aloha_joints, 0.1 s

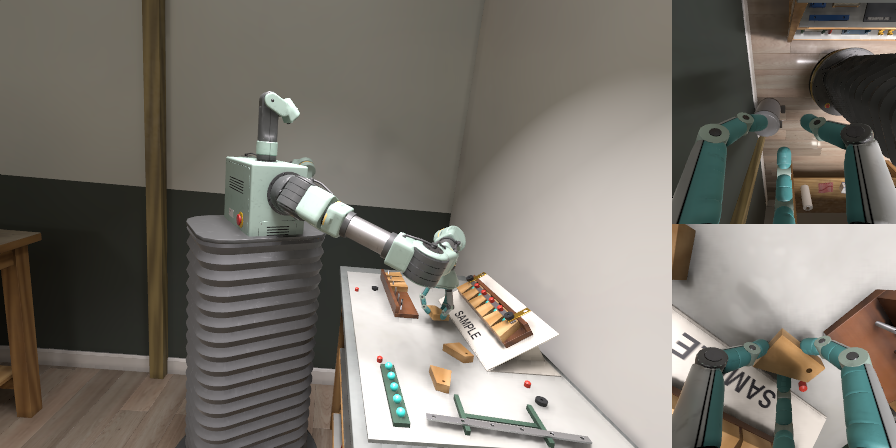R joints 59 54 -62 95 -145 114 103, 494 -355 56, 0 0 -100, 26 97 0, 41, tips 0 -28 146, 26 14 146, -25 14 146. L joints 103 78 -97 126 -122 114 -80, 354 385 198, 0 0 -100, 0 -100 0, 44, tips 0 30 147, 25 -15 146, -26 -15 147. Torso joints 434. Base. Camera -385 -1098 547, 52 83 -21, 86 -51 9
[1.797, 1.370, -1.694, 2.199, -2.132, 1.987, -1.397, 0.31, 0.000, 0.030, 0.147, 0.025, -0.015, 0.146, -0.026, -0.015, 0.147, 1.025, 0.943, -1.083, 1.662, -2.532, 1.988, 1.806, 0.29, 0.000, -0.028, 0.146, 0.026, 0.014, 0.146, -0.025, 0.014, 0.146, 0.434, 0.000, 0.000, 0.000]

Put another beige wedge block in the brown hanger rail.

[1.797, 1.370, -1.693, 2.199, -2.132, 1.987, -1.397, 0.31, 0.000, 0.030, 0.146, 0.026, -0.015, 0.146, -0.026, -0.015, 0.146, 1.045, 0.939, -1.099, 1.672, -2.528, 1.997, 1.764, 0.19, 0.000, -0.012, 0.140, 0.006, 0.004, 0.138, -0.004, 0.002, 0.136, 0.434, 0.000, 0.000, -0.001]
